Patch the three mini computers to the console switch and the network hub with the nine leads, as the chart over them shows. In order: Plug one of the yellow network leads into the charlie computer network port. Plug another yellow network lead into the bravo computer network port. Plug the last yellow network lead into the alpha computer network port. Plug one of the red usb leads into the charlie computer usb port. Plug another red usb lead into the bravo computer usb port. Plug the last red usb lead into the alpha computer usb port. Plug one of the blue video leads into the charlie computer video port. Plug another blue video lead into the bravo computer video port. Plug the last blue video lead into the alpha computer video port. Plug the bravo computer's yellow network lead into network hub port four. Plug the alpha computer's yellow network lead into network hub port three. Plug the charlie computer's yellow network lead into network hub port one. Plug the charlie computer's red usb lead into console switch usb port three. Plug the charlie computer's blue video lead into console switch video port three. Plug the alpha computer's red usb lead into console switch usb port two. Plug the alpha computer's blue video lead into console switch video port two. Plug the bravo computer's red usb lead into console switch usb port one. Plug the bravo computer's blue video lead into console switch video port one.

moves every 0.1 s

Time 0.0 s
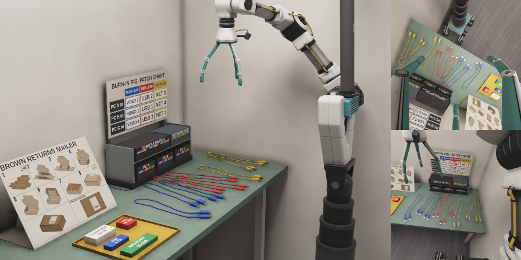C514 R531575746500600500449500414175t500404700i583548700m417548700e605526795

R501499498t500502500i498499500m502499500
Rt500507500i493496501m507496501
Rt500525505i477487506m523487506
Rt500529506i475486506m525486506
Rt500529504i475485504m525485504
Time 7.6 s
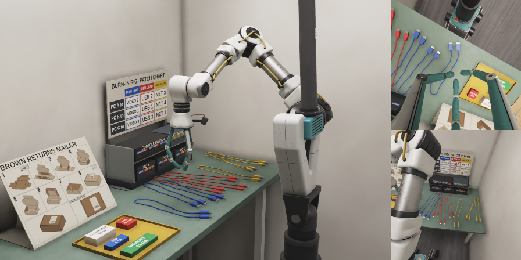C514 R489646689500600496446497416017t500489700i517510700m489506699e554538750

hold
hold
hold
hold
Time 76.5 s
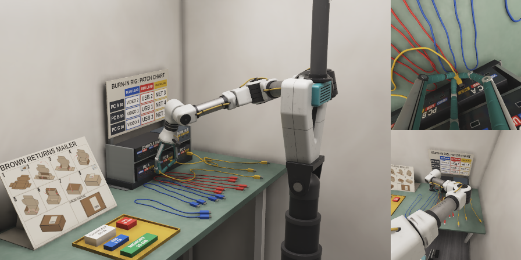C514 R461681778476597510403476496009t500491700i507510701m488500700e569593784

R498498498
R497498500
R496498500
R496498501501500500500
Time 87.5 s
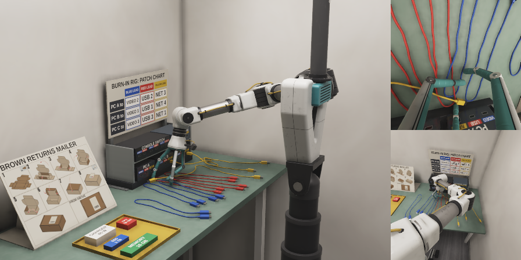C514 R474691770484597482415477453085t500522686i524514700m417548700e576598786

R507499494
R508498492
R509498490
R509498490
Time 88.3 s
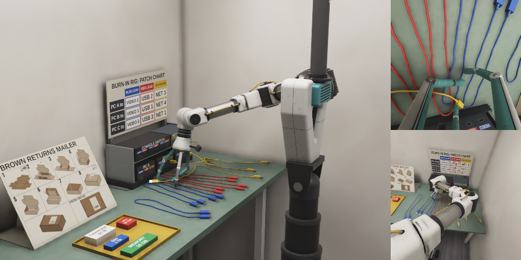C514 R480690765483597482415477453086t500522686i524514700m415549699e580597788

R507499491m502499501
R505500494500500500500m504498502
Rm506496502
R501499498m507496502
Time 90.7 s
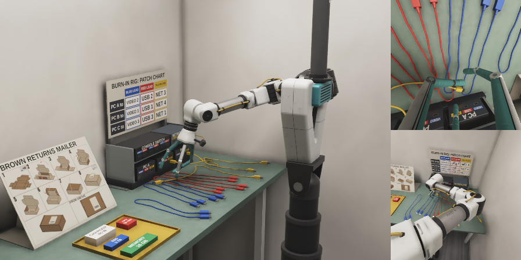C514 R481679764474596494412473461085t500522686i524514700m416548699e588594791

R500492498502502502500
R500496498
hold
hold
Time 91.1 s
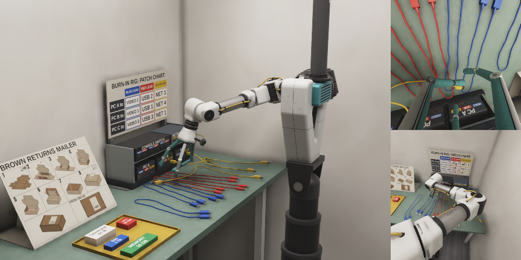C514 R481678764472596495412473462085t500522686i524514700m416548699e588593792

hold
Rt500484509i493496500m504498500
Rt500475512m511494502
Rt500475511m525486507
Rt500483506m525486506
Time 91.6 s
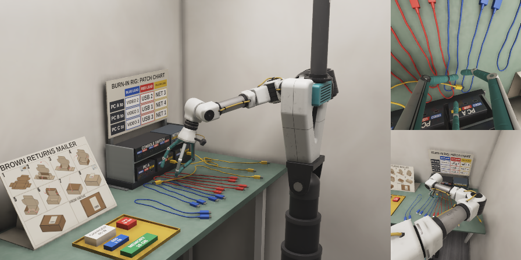C514 R481678764472596495412473462058t500498697i518510699m429541702e588593792

Rt500491502m525485504
Rm525485501
Rt500499500m525485500
Rm525486498
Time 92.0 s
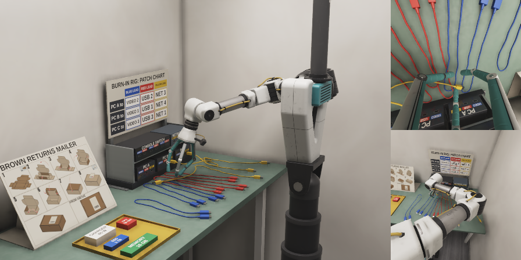C514 R481678764472596495412473462037t500489699i518510699m463521706e588593792

Rm521488496
Rm516491495
Rm511494495
hold
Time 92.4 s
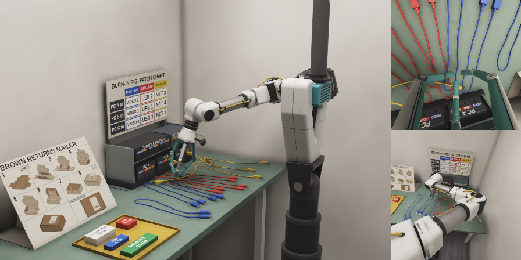C514 R481678764472596495412473462019t500489700i518510699m486508701e588593792

hold
R498499501
R496498503
R490498508
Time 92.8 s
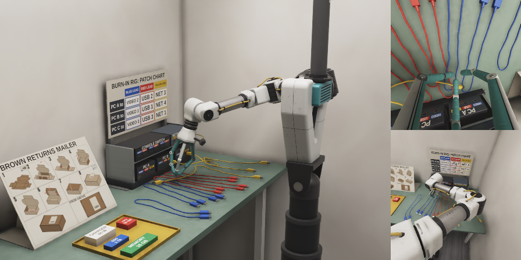C514 R480678764473596495412473462017t500489700i518510699m488507699e588593791

R485497513
R480497517
R478496520
R477496521500500499500
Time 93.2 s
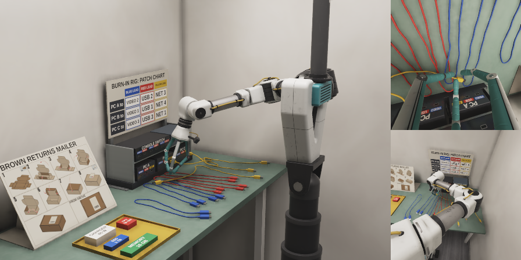C514 R473677771473596495412473462017t500489700i518510699m488507699e584593790

R477495521
R479496519
R483497515
R488497510
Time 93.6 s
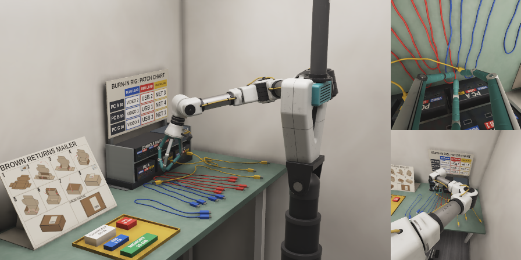C514 R466677777474596494411473462017t500489700i518510699m488507699e577593788

R493498506
R497498503
hold
R500498499
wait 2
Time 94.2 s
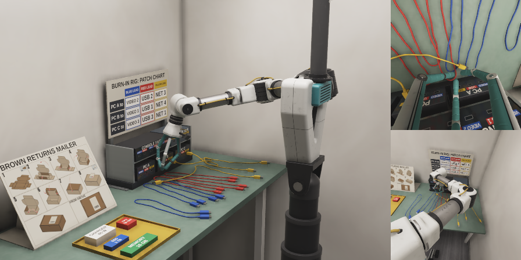C514 R465676779473596495411473462017t500489700i518510699m488507699e576593787

Rt500525490i496498500m498501500
Rt500526489
Rt500524489
Rt500511494
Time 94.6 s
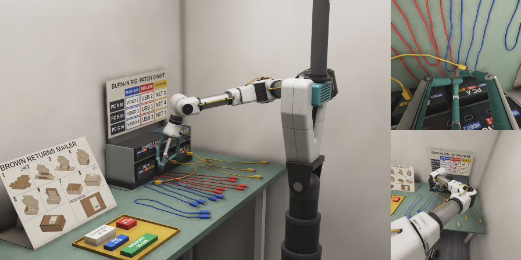C514 R465676779473596495411473462019t500515689i514508699m487508699e576593787

Rt500506497
hold
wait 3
R500500496501500500500e499498500
R500500492
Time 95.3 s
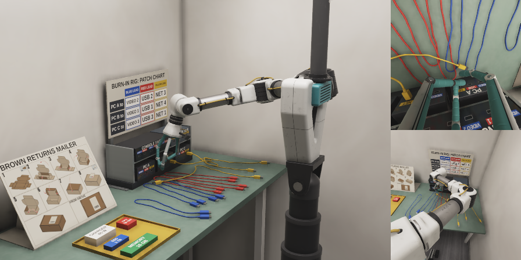C514 R465676779473596495411473462022t500521686i514508699m486508699e575592787

R499502484504498500500
R497504478507496501500
R496511475511494501500
R495517476512493501500
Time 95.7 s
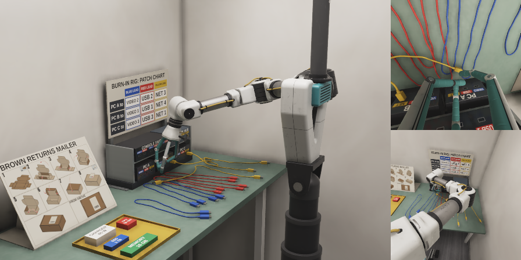C514 R464678773473596500413476457023t500521686i514508699m486508699e574593786

R494523486510494501500
R493526498507496501500
R494524506
R495520507
